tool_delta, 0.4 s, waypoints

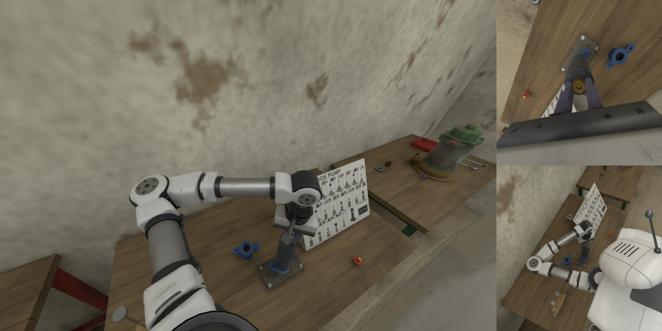R 130 498 270, 0 100 0, -96 0 28, 23. Base. Camera 727, 0 61 79, 100 0 0

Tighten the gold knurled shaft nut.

R501500500500501606477 B500500500
